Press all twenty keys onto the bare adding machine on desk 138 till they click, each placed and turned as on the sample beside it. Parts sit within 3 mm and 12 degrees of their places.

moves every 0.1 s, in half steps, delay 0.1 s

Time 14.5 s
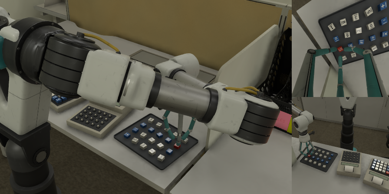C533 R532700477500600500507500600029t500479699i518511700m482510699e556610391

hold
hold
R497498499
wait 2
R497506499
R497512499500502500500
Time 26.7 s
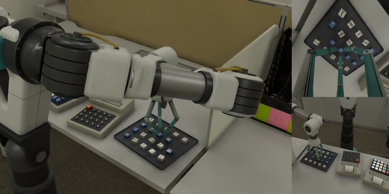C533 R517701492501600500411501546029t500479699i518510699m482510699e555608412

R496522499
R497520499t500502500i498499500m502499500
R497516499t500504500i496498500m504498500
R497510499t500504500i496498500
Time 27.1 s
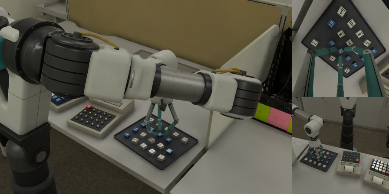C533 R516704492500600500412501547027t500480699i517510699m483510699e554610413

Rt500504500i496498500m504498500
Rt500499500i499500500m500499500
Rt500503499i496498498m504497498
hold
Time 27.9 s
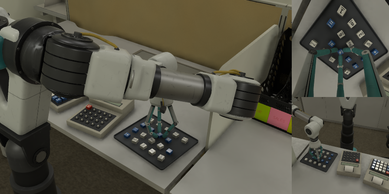C533 R516705492500600500412501547020t500483699i513508699m486509699e554610413

R481470507
R455456518500492500500
R427452528500486500500
R399454538500478500500e482492570
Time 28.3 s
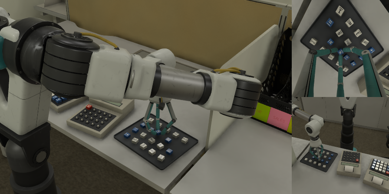C533 R512701494500600500411500545020t500483699i514508699m486508699e553609417

R381458546500476500500e472494588
R369464550500474500500
R365470550500474500500
R363476550502474499500
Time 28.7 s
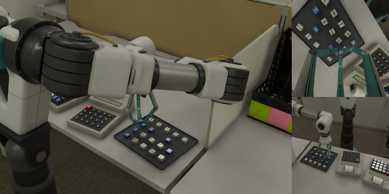C533 R492694502500600500405500531020t500483699i514508699m486508699e547609434

R364480552502474499500
R364486552502474499500
R364490552500474500500
R365496550500476500500e413504596
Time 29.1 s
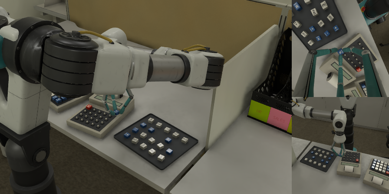C533 R469691512501600501401501516020t500483699i514508699m486508699e534610453

R370502548502476499500m503496498
R387508542502478499500
R410514534503482501500
R440518521
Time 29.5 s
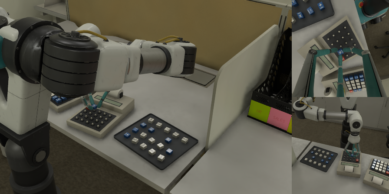C533 R448692520501600501400501502020t500483699i513508699m486508699e519612466

R466518512
hold
R494504500
hold
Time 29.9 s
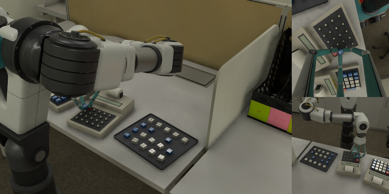C533 R442695522500600501400500499020t500483699i513508699m486508699e516613468

hold
hold
R498504501497498499500
R498508501496498499500
R498512501494498500500
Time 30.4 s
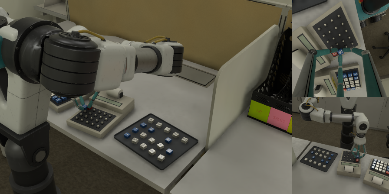C533 R442695522501600501400501498020t500483699i513508699m486508699e515613468

R498512501
R498510501
hold
R496502499
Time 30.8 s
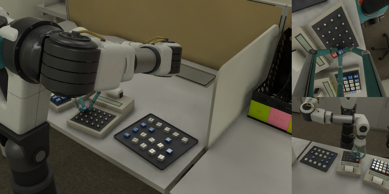C533 R442697522500600498400500498020t500483699i513508699m486508699e514614469

hold
hold
hold
Ri498499499m503498499
Rt500501500i499500500m501499500
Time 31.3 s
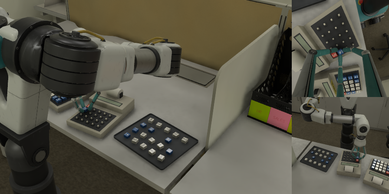C533 R442698522500600499400500498020t500483699i513508699m486508699e514614469

Rt500499500i501500500m499500500
Rt500498500i501501500m499500500
Rt500498500i502501500m498501500
hold
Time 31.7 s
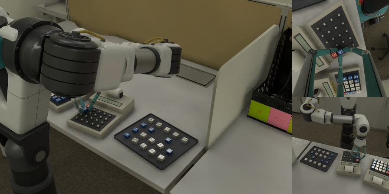C533 R442698522500600499400500498023t500481699i514508699m485509699e514614469

Ri502501500
Ri502501500
hold
Rt500499500m499501500
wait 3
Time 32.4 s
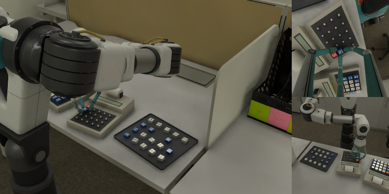C533 R442698522500600499400500498028t500480699i517510699m482510699e514614469

R498492501
R497484499
R497480499
R497480499502500499500t500502500i498499500m502499500
R497486499t500504500i496498500m504498500
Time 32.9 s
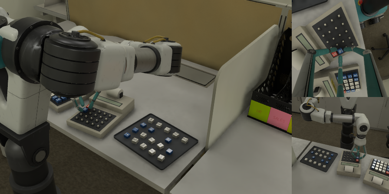C533 R442695522500600499400500498027t500480699i517510699m483510699e515613469

Rt500504500
R497498499t500504500i496498500m504498500
R497502499t500504500i496498500m504498500
R497504499t500504500i496498500m504498500
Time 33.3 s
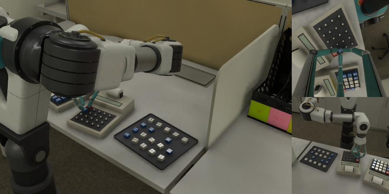C533 R442694522500600499400500498015t500486699i512507699m488507699e515613469

R497506499t500504500i496498500m504498500
R497508499t500504500i496498500m504498500
R497512499t500504500i497497500m504498500
R498518501t500504500i497497500m504497500
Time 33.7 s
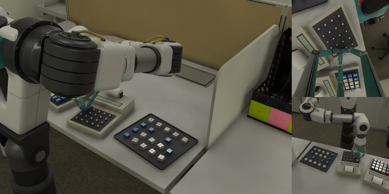C533 R442696522500600499400500498005t500491699i507504699m493505699e515614468

R497520499t500504500i496498500
R499522498t500504500m504498500
Rt500504500i496498500m503498500
Rt500505500m504497500
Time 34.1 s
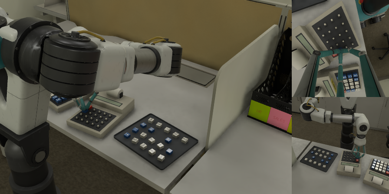C533 R442696522500600500400500498002t500493699i506503699m494504699e515614468

Rt500502499i497499499m502498499
Rt500504498i495497498m504497498
hold
R497512499m504497499
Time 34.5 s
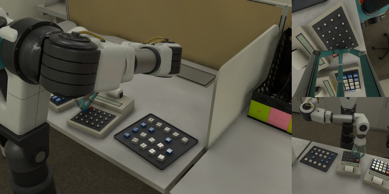C533 R442696522500600500400500498000t500494698i506503698m495504698e514614469

R497498499
R504488494t500502500i497499500m503498500
R518482490500498500500t500495500i503502500m496502500
R538480480502490499500t500488500i510506500m489506500
R563482469500474500500t500486501i512507501m487507501
